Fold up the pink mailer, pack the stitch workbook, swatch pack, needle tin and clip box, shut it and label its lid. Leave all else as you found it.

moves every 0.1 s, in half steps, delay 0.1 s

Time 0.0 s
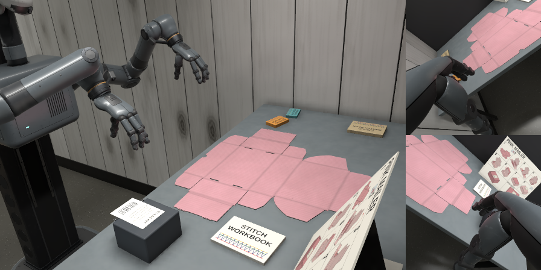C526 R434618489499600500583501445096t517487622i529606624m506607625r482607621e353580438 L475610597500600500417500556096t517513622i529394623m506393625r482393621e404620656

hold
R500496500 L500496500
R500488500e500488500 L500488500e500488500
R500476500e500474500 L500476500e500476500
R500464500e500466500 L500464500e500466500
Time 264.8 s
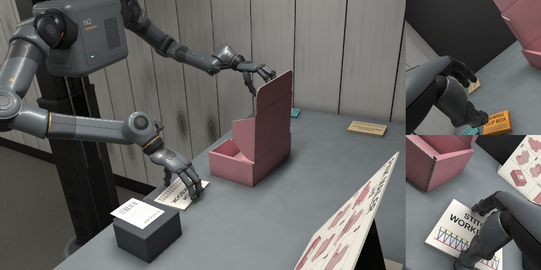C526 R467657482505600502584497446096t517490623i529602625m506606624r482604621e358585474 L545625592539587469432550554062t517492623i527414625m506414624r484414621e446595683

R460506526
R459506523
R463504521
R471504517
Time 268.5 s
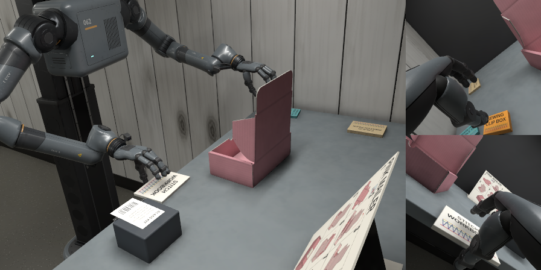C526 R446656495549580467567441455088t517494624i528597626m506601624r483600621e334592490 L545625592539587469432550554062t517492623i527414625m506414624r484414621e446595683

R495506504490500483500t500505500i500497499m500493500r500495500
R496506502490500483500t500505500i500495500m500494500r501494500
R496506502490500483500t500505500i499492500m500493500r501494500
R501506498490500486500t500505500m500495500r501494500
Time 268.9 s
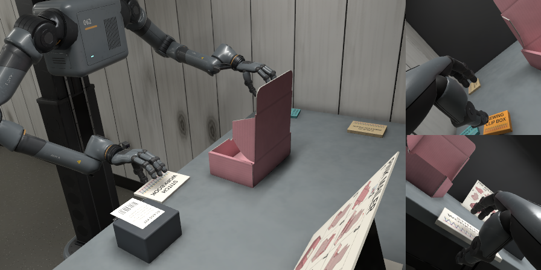C526 R446657496559570460558429461075t517501624i528593625m506593624r483593621e335595492 L545625592539587469432550554062t517492623i527414625m506414624r484414621e446595683

R506506495492500487500t500507500i499493500m500493500r500495500
R513504492492500487500t500505500i499494500r501494500
R514502490492500490500t500506500i499492500m500493500r501493500
R512500494495500494500
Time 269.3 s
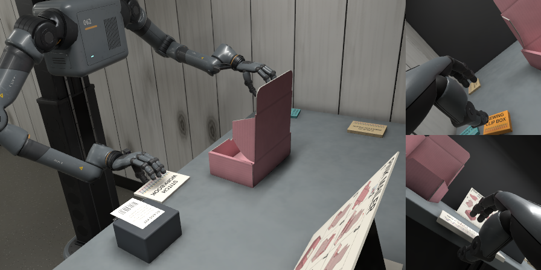C526 R448658494566561456550421466061t517508624i527585625m506586624r484586621e339598493 L545625592539587469432550554062t517492623i527414625m506414624r484414621e446595683

R506498495t500506500i499493500m500493500r501493500
R501498498498500499500t500510500
R497500500t499511500i499493500m500493500r501493500
R496504502t500498500
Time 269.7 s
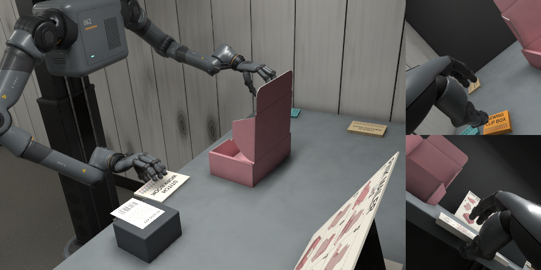C526 R449657493567558455549419468046t517515624i526578625m506578624r485578621e339598493 L545625592539587469432550554062t517492623i527414625m506414624r484414621e446595683

R495506504i499493500m500493500r501493500
R495508504m500490500
R496508502t500497500i499493500m500494500r501493500
R496506502m500495500
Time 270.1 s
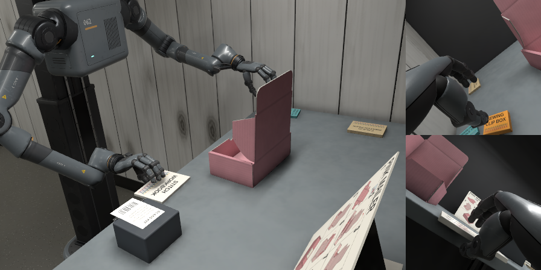C526 R448659494567558455549419468041t517512624i526570625m506569624r485571621e339599494 L545625592539587469432550554062t517492623i527414625m506414624r484414621e446595683

R496504502i500495500m500495500r500495500
R496504502i500495500r500495500
Ri500495500m500495500r500495500
R500502500i500495500m500495500r500495500
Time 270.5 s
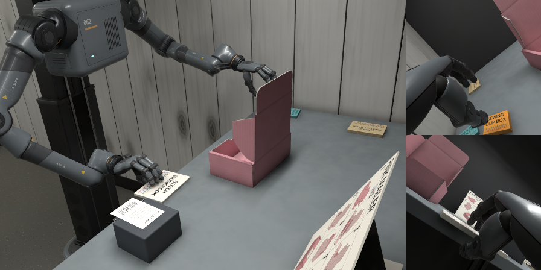C526 R447660494567558455549419468036t517512624i525565625m506564624r486565621e339599494 L545625592539587469432550554062t517492623i527414625m506414624r484414621e446595683

Ri500495500m500495500r500495500
Ri499495500m500499500r500495500
Rt500511499i500496499m500498499r500495500
R500502500
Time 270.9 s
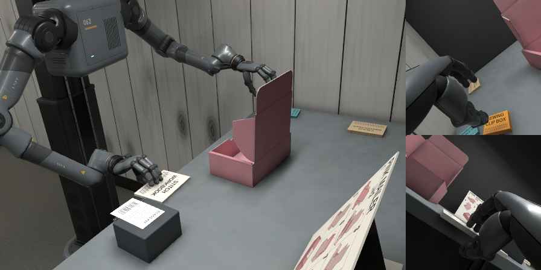C526 R447660494568558455548419468032t517512624i525560625m506561625r486558621e339599494 L544625592539587469432550554062t517492623i527414625m506414624r484414621e446595683

Rt500512499i500495498m500496499r500495500
Rt500507499m500496499r500499500
Rt500505500i500495499m500496500r500498499
Ri500495499m500495499r500498499
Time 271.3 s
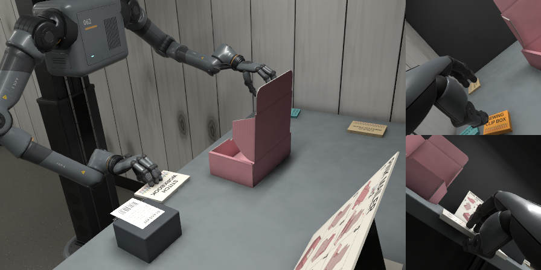C526 R447659494568558454548418468018t517524623i524558624m506559624r487556622e339599494 L544625592539587469432550554062t517492623i527414625m506414624r484414621e446595683

hold
R500502500t500502500r500499500
R500498500
R499496502t500503499
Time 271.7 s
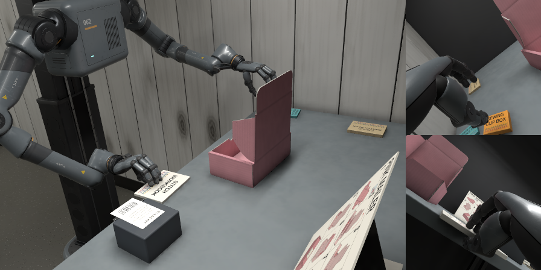C526 R447659494568558454548418468015t517525623i524556624m506558625r487555621e339599494 L545625592539587469432550554062t517492623i527414625m506414624r484414621e446595683

R499494502t501507499i499493499m500494499r500499500
R498494499t501509498
R498494499t501510498i499493498
Rt501511498i499493498m500494498r500498499
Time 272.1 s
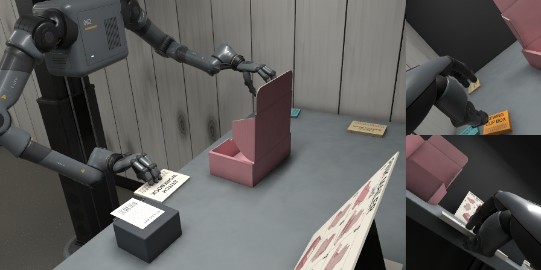C526 R447658495568558455548419468013t517526623i524554625m506556625r487554621e338598493 L545625592539587469432550554062t517492623i527414625m506414624r484414621e446595683

Rt501511497i499492497
R500502500t501512497m500494497
hold
Rt501513497i499490496m500493497
hold
R500500500t501515497i499489496m500492497
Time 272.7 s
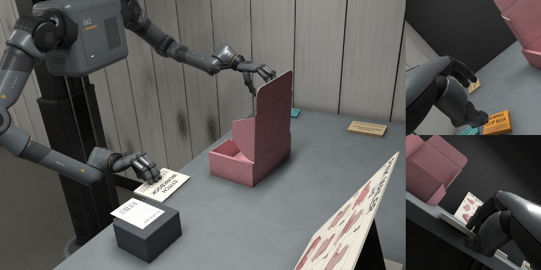C526 R447657495568558454548418468011t517527623i524554625m506556626r487553620e339598493 L545625592539587469432550554062t517492623i527414625m506414624r484414621e446595683

R500494500t501516496m500492496
R500484500t501516496i499488495m500491496
R500472500t502516495i499487494
R500460500t502518495i499484494m500489496r500498499
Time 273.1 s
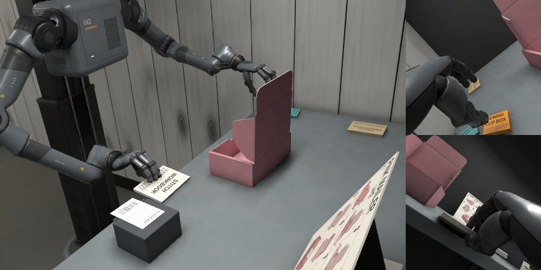C526 R447654495568558455548419468006t517531622i524553625m506554625r487553620e337597493 L545625592539587469432550554062t517492623i527414625m506414624r484414621e446595683

R503450500503500502500
R508442499505500506500t503520494i499485495
R516434499510500514500t503522493i499483493m500489495e488470479
R526430498512500521500t503523492i498482492e492470477
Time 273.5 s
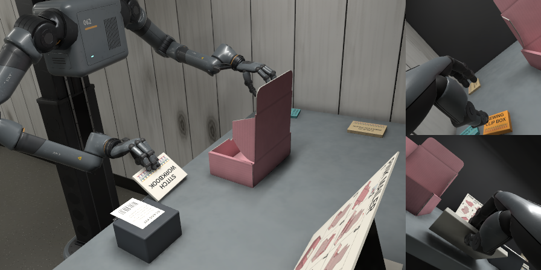C526 R448644494565562457552422465003t517532622i524552625m506552626r487553620e334593490 L545625592539587469432550554062t517492623i527414625m506414624r484414621e446595683

R532426500516500526500i498481491m500489494e498478482
R535426503517500524500t503524491i498481491m500489494e509488484
R542434510515502520500t503526490i498481491e527510490
R554446521512502518500e551532497
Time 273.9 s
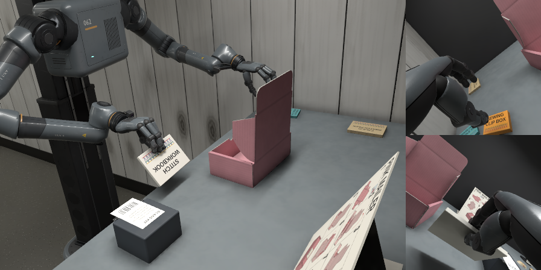C526 R456627495551579466566439455003t517532623i524551625m506551626r487552620e336589486 L544625592539587469432550554062t517492623i527414625m506414624r484414621e446595683

R565460533506504512500t504527489i498479490m500488493e572554509
R571470542503504507500e588564518
R574474547502504504500t504529488i498478489m500487493e598562525
R576474548503506502500e603554531
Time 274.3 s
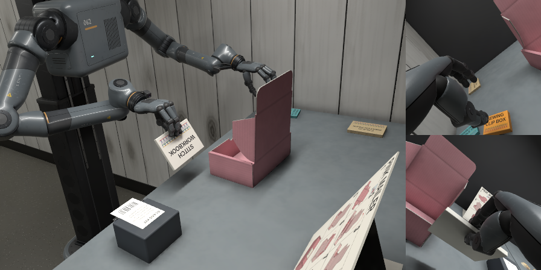C526 R471621504544584468568446451003t517532622i524551625m506551626r487552620e354601489 L545625592539587469432550554062t517492623i527414625m506414624r484414621e446595683

R578474550502506501500t504530487i498477488m500486492r500498499e607544536
R578474550502504501500t505531486i498476488e606532538
R577478547502504501500e603522538
R579482541502504501500t505533485m500485491e598512537
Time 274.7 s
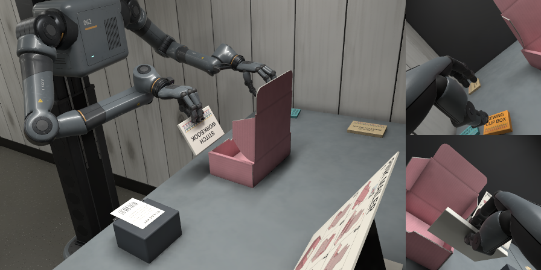C526 R489616514542585467567447448002t517532622i524551625m506551626r487552620e378609497 L545625592539587469432550554062t517492623i527414625m506414624r484414621e446595683

R583488531t505533485i498474487e591500534
R585492525502500501500t505534484i498474486e584492530
R584496520
R573498515t506536483i498473486m500484491
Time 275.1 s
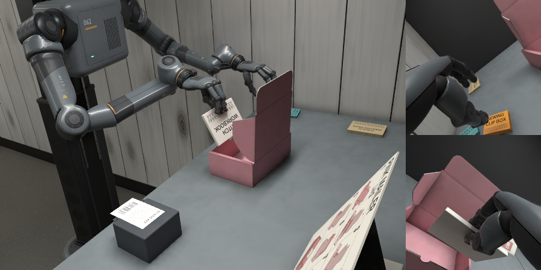C526 R505614520540586467567448447002t517532622i524551625m506551626r487552620e392609502 L545625592539587469432550554062t517492623i527414625m506414624r484414621e446595683

R552498510
R531498505
hold
R501498498
